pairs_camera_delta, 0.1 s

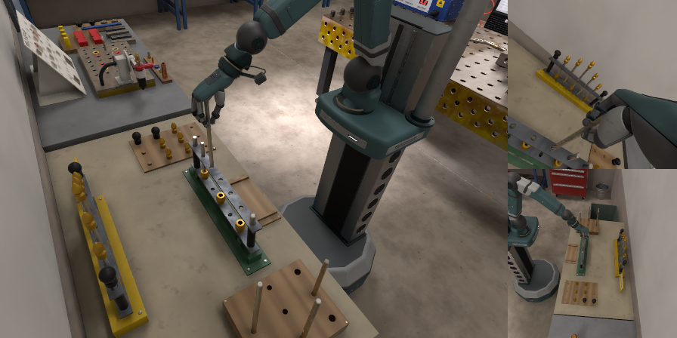R -121 -130 872, -9 73 67, -91 21 -36, 3, tips 15 37 124, 24 56 125, 6 54 126. Base. Camera 837, 5 -72 -69

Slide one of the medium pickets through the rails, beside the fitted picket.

position x=+0 y=+4 z=+3 rotation rx=-0.1 ry=-0.1 rz=-0.1 grip=-3 thumb thumb_x=+0 thumb_y=+7 thumb_z=-2 index index_x=-1 index_y=-5 index_z=-2 middle middle_x=+0 middle_y=-3 middle_z=-1 | base forward=+0 left=+0 turn_left=+0.0
